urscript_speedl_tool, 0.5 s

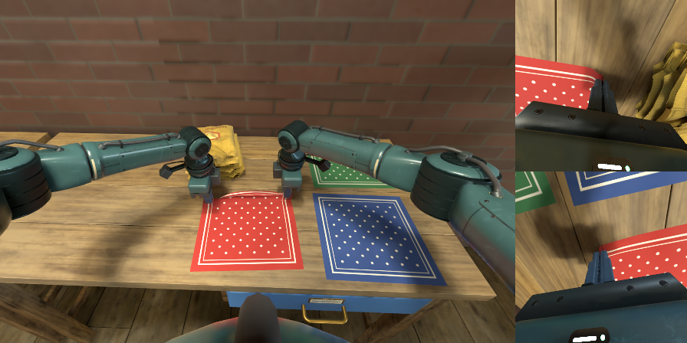R 88 507 472, 1 100 8, 0 8 -100, 2. L -143 509 451, 1 100 9, 1 -9 100, 2. Base. Head 0 42. Camera 1361, 0 67 74, 100 0 0

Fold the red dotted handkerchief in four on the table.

speedl(in_tool([0.002, 0.049, -0.063, 0.24, 0.00, 0.00]), a=5) # right
rq_move(255) # right
speedl(in_tool([-0.001, -0.039, -0.054, -0.24, 0.00, 0.00]), a=5) # left
rq_move(255) # left
set_base([0.000, 0.000, 0.000])
set_head([0.00, 0.00])
